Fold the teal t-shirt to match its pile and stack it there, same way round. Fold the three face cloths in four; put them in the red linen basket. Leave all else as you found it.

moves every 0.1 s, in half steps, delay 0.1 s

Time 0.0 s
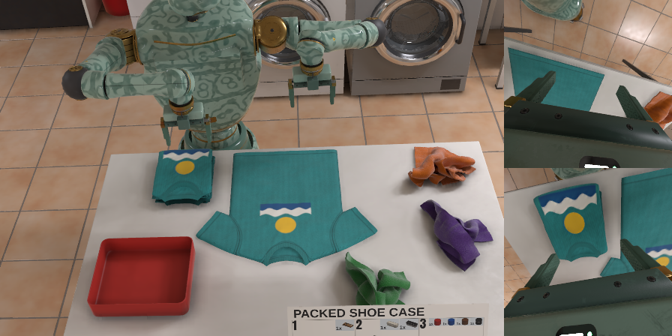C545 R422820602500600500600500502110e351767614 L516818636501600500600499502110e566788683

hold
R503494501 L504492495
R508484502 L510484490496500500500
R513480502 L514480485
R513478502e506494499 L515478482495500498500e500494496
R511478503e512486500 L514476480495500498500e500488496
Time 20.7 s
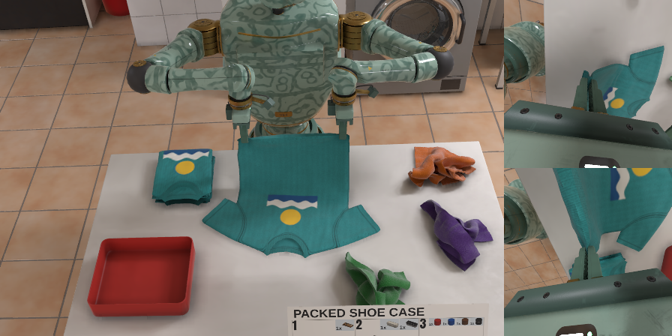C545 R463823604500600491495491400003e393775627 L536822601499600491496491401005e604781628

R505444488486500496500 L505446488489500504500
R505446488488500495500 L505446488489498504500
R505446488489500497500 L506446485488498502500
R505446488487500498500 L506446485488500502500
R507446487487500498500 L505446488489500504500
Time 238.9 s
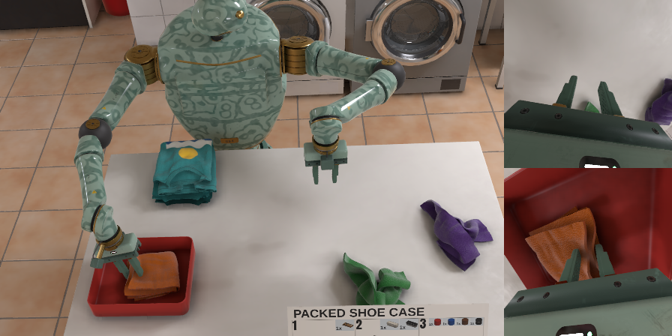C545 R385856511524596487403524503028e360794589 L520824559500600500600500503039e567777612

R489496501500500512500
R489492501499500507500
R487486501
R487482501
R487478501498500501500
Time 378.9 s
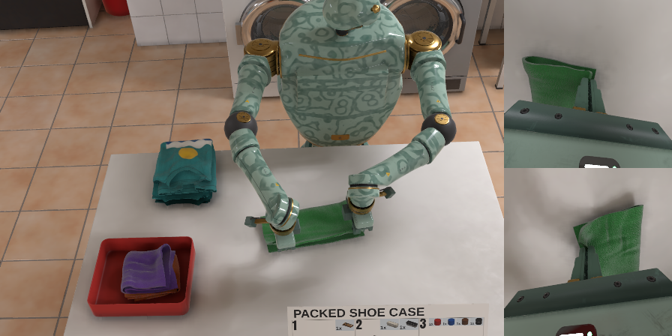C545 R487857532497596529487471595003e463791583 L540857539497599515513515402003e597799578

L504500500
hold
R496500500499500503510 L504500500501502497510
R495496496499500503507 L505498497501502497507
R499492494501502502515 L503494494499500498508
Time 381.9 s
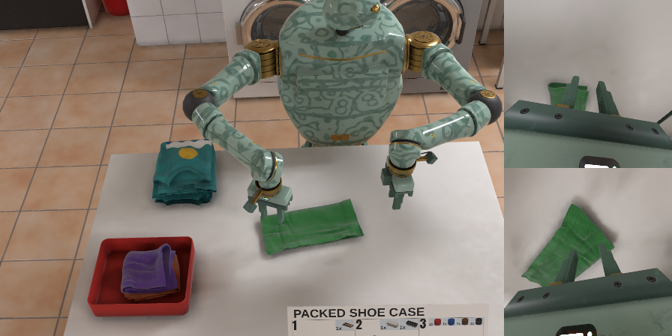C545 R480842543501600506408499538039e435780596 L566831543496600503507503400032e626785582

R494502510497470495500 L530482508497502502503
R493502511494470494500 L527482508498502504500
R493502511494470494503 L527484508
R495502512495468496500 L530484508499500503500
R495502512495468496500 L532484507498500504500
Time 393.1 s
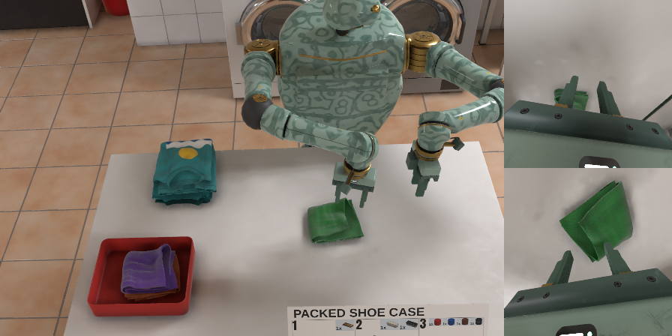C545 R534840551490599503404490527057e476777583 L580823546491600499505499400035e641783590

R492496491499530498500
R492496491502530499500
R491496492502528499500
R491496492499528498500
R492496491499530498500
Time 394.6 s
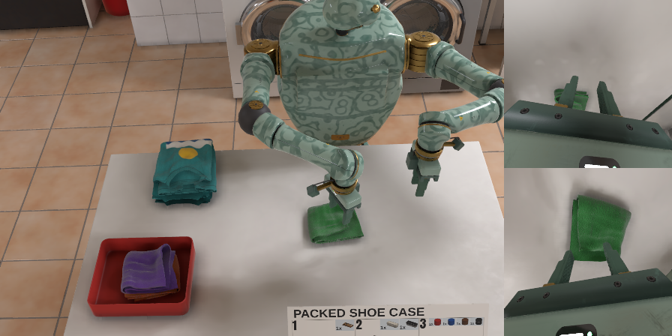C545 R527841542496599512456487589054e474782582 L580823546491600499505499400035e641783590

R491504492502528503500
R491504492501528502497
R490506490503528501497
R490506490503528501500
R497502495501516502500
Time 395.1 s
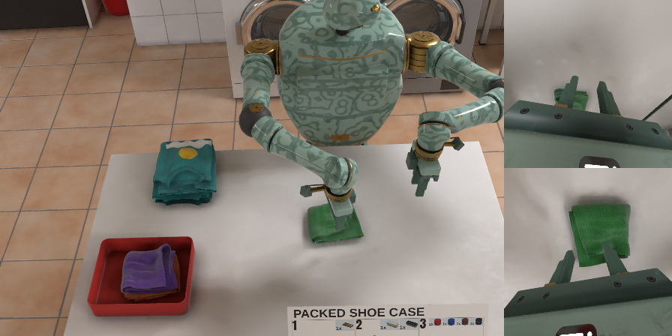C545 R524843539498599516485484598051e474785582 L580823546491600499505499400035e641783590

hold
hold
hold
R498514501500502500500
R498530501
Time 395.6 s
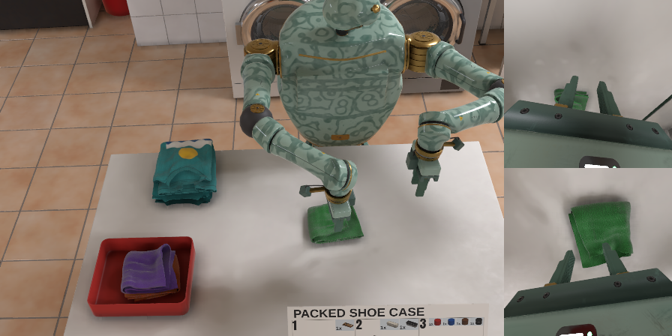C545 R524844539498599516487484598051e474785582 L580823546491600499505499400035e641783590

R500538500500502500500
R500536500500502500503
R500536500500502500500
R500536500500504500500
R500538500
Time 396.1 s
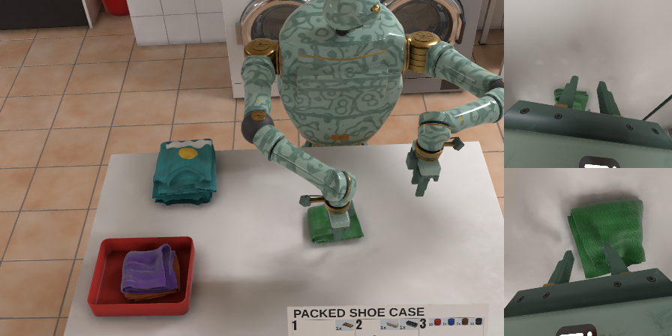C545 R523854538498599516489484598054e475791582 L580823546491600499505499400035e641783590

R501534502500502500495
R500520504
R500504504500500500495
R498500505
R498502505500500500493
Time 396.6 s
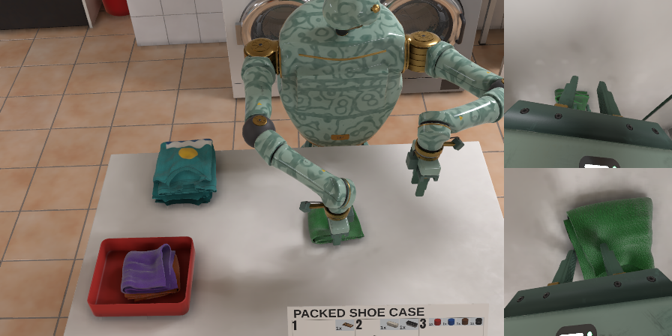C545 R523859539498599517490483598044e475795582 L580823546491600499505499400035e641783590

R499500507
R498500505499500498497
R498500505
R499500507500500500494
hold
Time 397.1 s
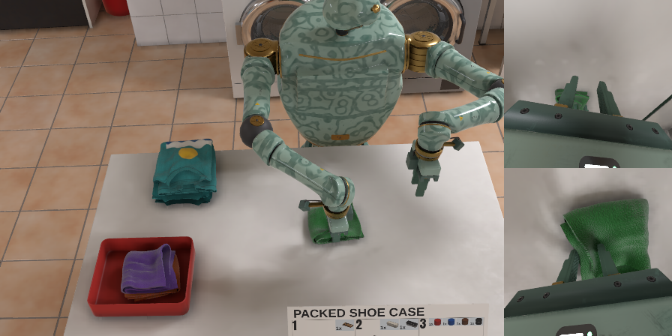C545 R523859540499599517490483598030e473795582 L580823546491600499505499400035e641783590

R499500507498500501496
hold
R499500507500500500495
R499500507
R499502507500500500495
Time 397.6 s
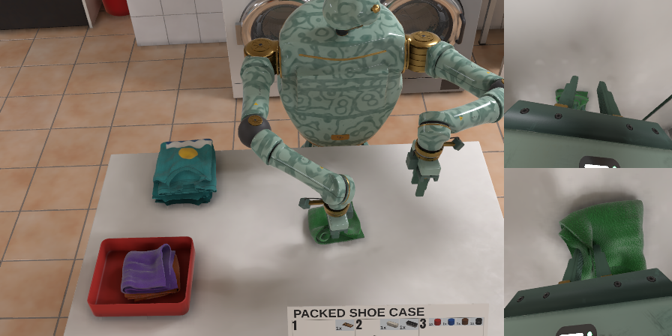C545 R523859542498599517490483598021e472794582 L580823546491600499505499400035e641783590

R499502507
R498500505500500500492
R499500507
R498502505
R498504505
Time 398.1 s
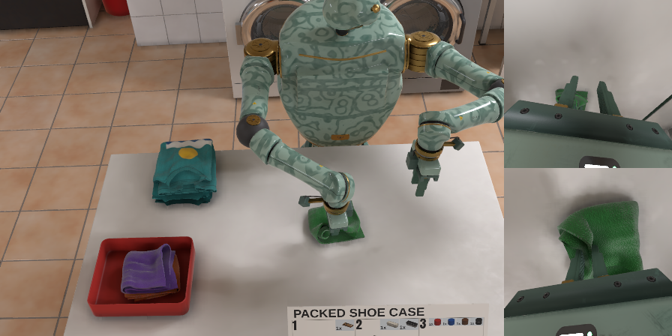C545 R523858543498599517490483598015e471794582 L580823546491600499505499400035e641783590

R499504507
R500504504500500500492
R500504504
L500500500
R500506500500500500494
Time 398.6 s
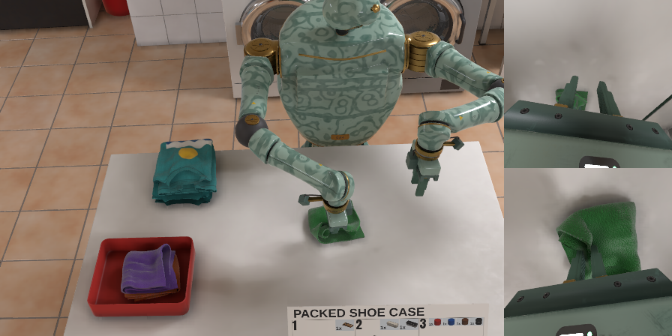C545 R523858544498599517490483598012e470794582 L580823546491600499505499400035e641783590

R500506500500500500494
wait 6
R500502500499500498510
R501500497499500498509
R500502496
R500498496500500500507
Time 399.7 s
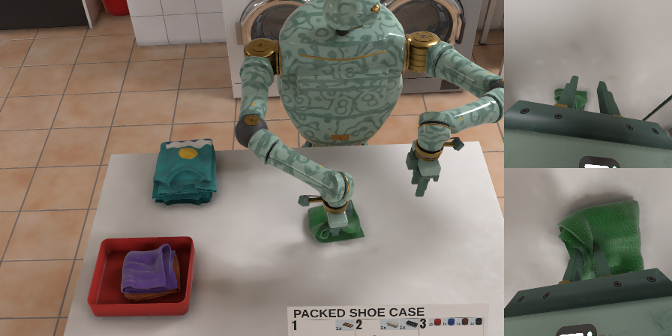C545 R523858543499599517490483598021e470794582 L580823546491600499505499400035e641783590

R502498495
R502500492498500501513
R501502490
R500500491500500500508
R501500493
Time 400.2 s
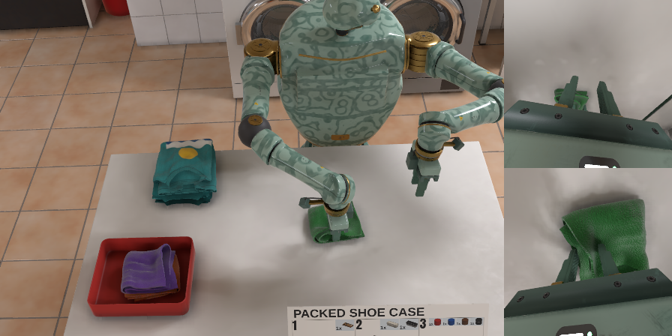C545 R523858541498599516491484598044e472794582 L580823546491600499505499400035e641783590

R501502493500500500506
R501502493
R502502495500500500504
R500502496504500500500
R501504497508498502500
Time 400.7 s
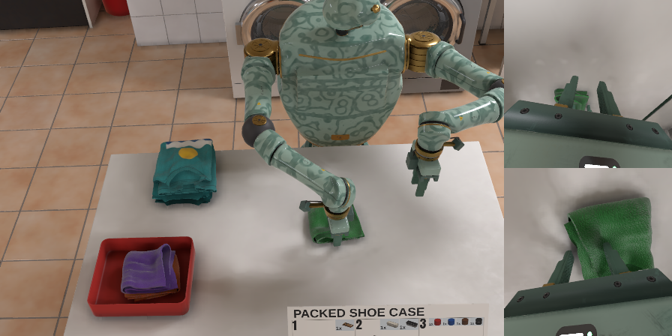C545 R523859539498598518491482598055e475794582 L580823546491600499505499400035e641783590

R502504499508498502500
R500502500507500501500
hold
hold
hold
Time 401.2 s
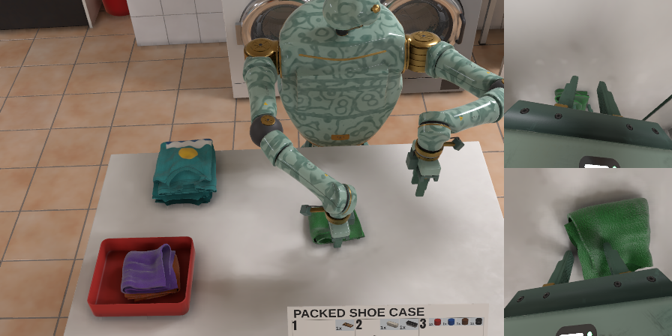C545 R523859539498597524490476597055e480795582 L580823546491600499505499400035e641783590

R499502503502500499496
R500502504503500501492
R499502507504500502500
R499502507504500500493
R499502507504500500500
R498500505504500500497
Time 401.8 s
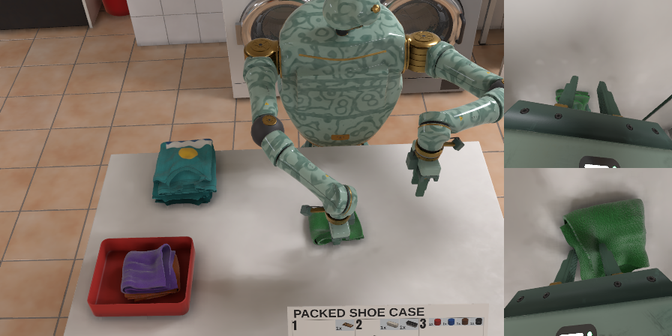C545 R523860540497596526490474596040e481795582 L580823546491600499505499400035e641783590

R499500507505500502500
R500500504505500502495
R501502506504500500500
R499502507504500500496
R499500507507500501500
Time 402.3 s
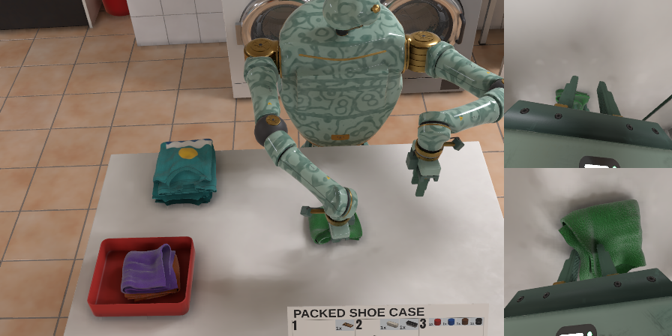C545 R523859541497595531490469595033e483795582 L580823546491600499505499400035e641783590

R498500505507500501495
R498502505505500502500
R498502505503500501496
R501500506
R500500504500500500494
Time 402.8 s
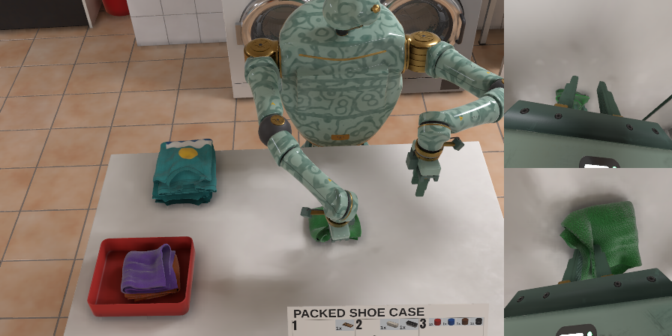C545 R523859542496593535490464593022e486795582 L580823546491600499505499400035e641783590

R498500505
R498500505500500500494
R498500505
R500502504
R500502504
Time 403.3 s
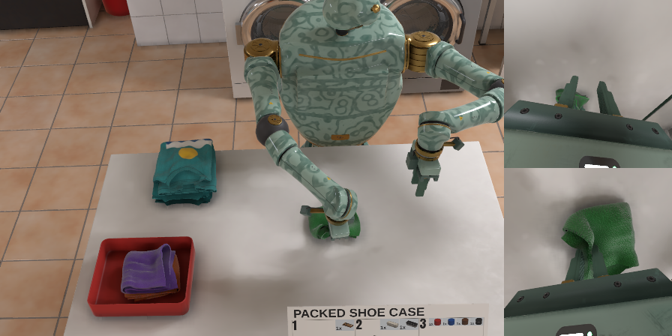C545 R523859543496593536490464593015e484795582 L580823546491600499505499400035e641783590

hold
R499502503500500500496
R501502502500500500504
hold
hold
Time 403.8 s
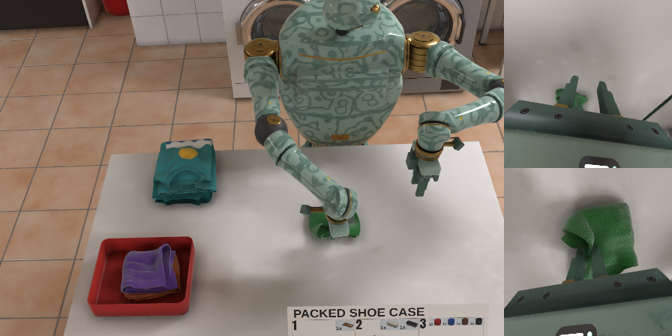C545 R523859544496593536491464593014e484795582 L580823546491600499505499400035e641783590

R499502503500500500490
hold
R500504500499500498494
R500504500499500498494
R500504500500500500494
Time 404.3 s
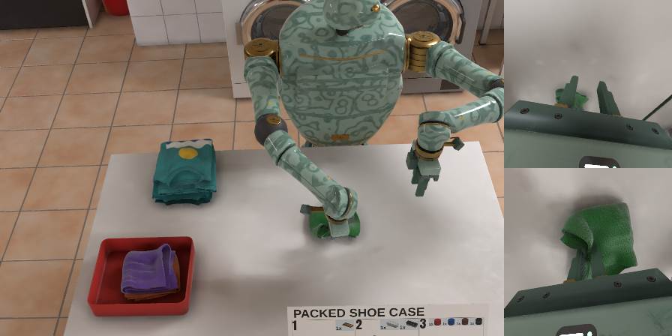C545 R523859544496593536490464593012e483795582 L580823546491600499505499400035e641783590

hold
hold
hold
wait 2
R500492504496500500500
R499480510493500499500
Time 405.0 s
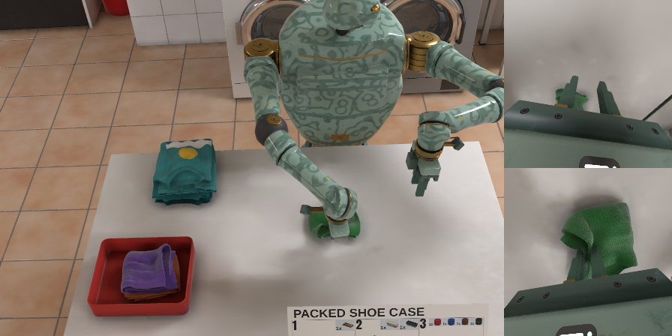C545 R523858544496593536491464593012e483794582 L580823546491600499505499400035e641783590

R499474510492500498500
R500470512492500498500
R499462514488500500500
R496456518486502499500
R496454518482502496500
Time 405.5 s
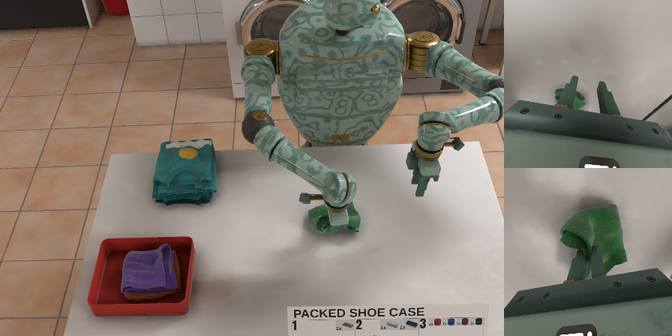C545 R523850547497596527490473596011e471789582 L580823546491600499505499400035e641783590

R496452518482500496500
R497446520483500498500
R497438520481500499500
R496436518481500499500
R498440517483500498500
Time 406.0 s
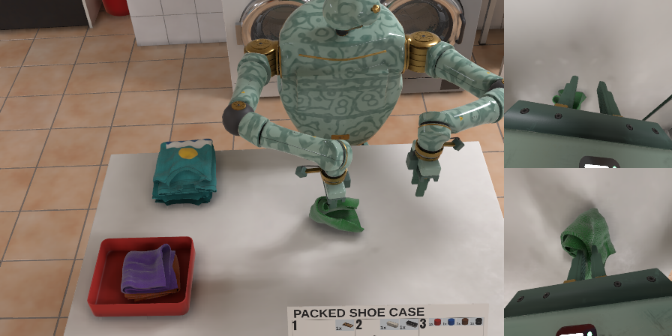C545 R522838551499599511490489599011e462782584 L580823546491600499505499400035e641783590

R499464510
R500488504497500499500
hold
hold
hold
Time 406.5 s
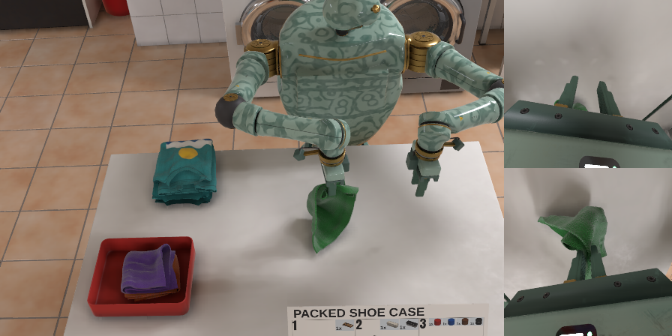C545 R522830553500600504490496599011e458777585 L580823546491600499505499400035e641783590

hold
hold
hold
hold
hold
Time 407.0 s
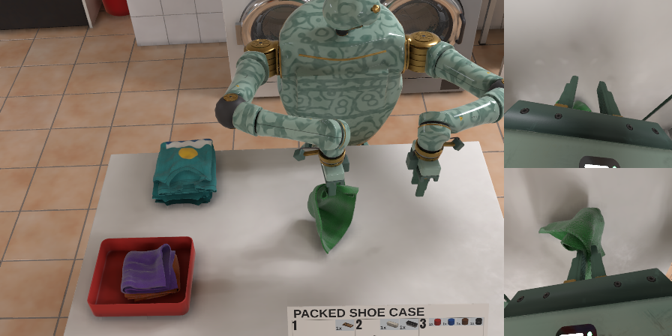C545 R522830553500600504490496599011e458778585 L580823546491600499505499400035e641783590

hold
hold
hold
hold
hold
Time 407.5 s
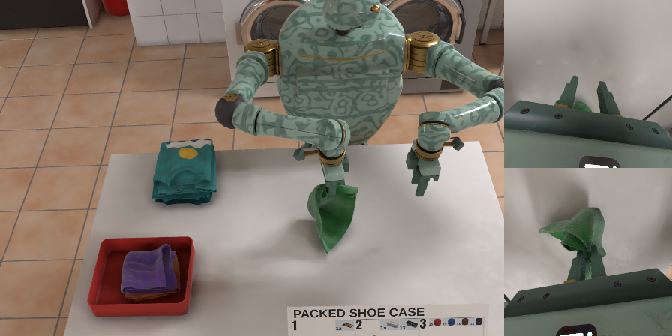C545 R522830554500600504490496599011e458778585 L580823546491600499505499400035e641783590

hold
hold
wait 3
R494486497497492499500
R487476493496486500500
R485472494496484500500
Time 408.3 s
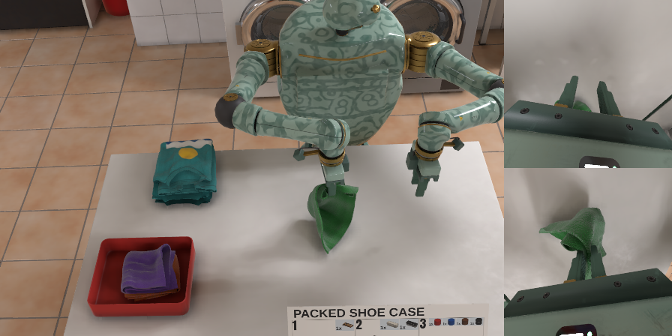C545 R522829553500600503488497599011e458777586 L580823546491600499505499400035e641783590

R485472494496482500500
R487472493497480499500
R487474493497482499500
R492484498497490499500
hold
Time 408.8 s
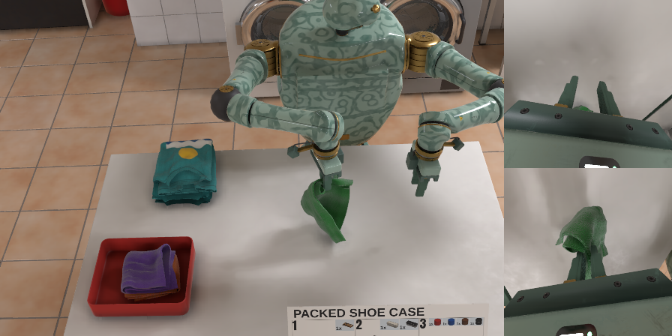C545 R518821551500600500472500596011e455772588 L580823546491600499505499400035e641783590

R500498500500498500500
hold
R501498502
hold
hold
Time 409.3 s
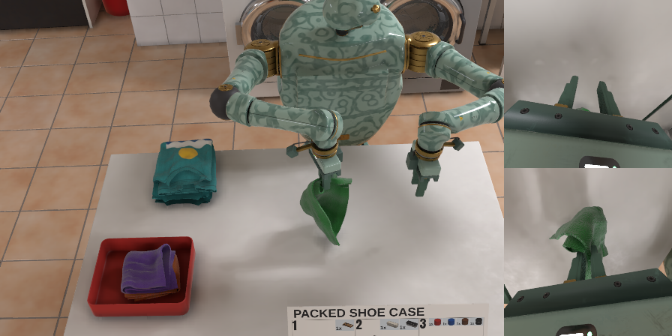C545 R517821551500600500470500596011e455771588 L580823546491600499505499400035e641783590

hold
R491494496498488501500
R483488491498476501500
R481486490498472501500
R481486490498474501500
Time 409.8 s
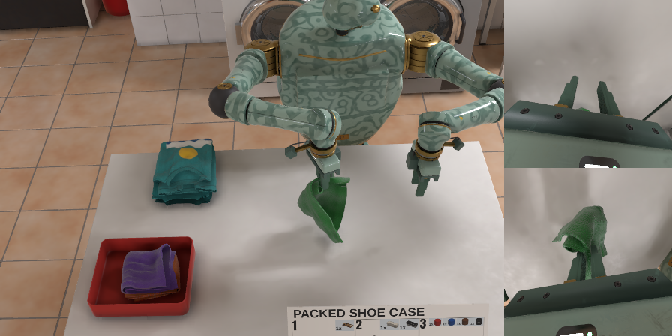C545 R516820550500600500463500593011e454770588 L580823546491600499505499400035e641783590

R481484490498474501500
R481484490498474501500
R480486488498472501500
R480486488498472501500
R481486490498474501500
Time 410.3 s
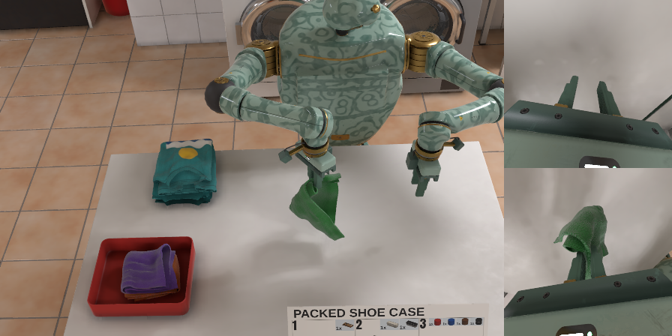C545 R510816547499600498441501581011e452767590 L580823546491600499505499400035e641783590

R481486490498474501500
R481486490498474501500
R481486490497472499500
R481486490497472499500
R481486490498474501500
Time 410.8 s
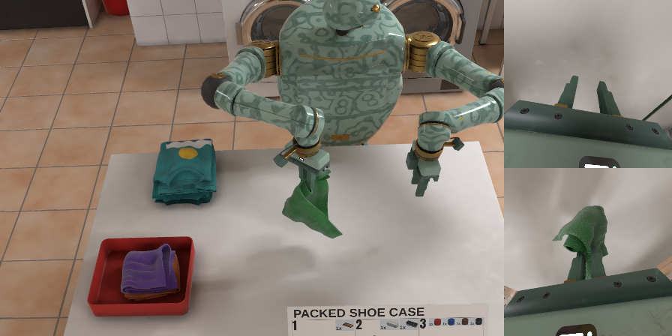C545 R505813544500600497423502563010e450764592 L580823546491600499505499400035e641783590

R481486490499474503500
R480490488499472503500
R479492487498472501500
R479492487497472502500
R478490489497474502500
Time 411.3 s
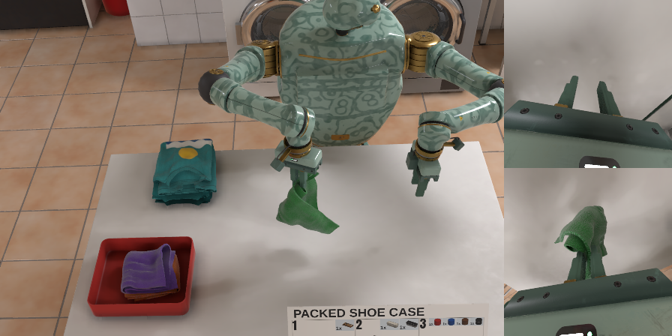C545 R499810540500600496409501542010e448762593 L580823546491600499505499400035e641783590

R480490488497474502500
R480490488497472502500
R480492488497472502500
R480492488498474501500
R479490487498474501500
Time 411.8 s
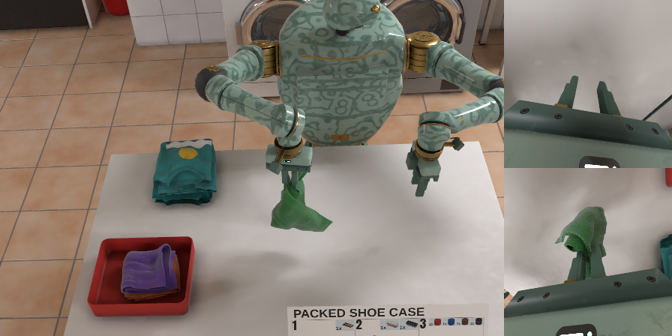C545 R493808537499600493402501518010e446761595 L580823546491600499505499400035e641783590

R480490488497472502500
R480492488497472502500
R482494489498474504500
R486496492498476504500
R487496493498476504500
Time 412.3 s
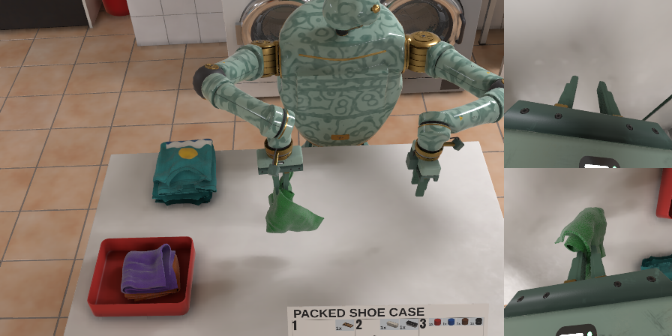C545 R488806533499600491400499493010e445760596 L580823546491600499505499400035e641783590

R487494493498476501500
R486496492498476501500
R486496492498478504500
R486496492498478504500
R487496493498476504500
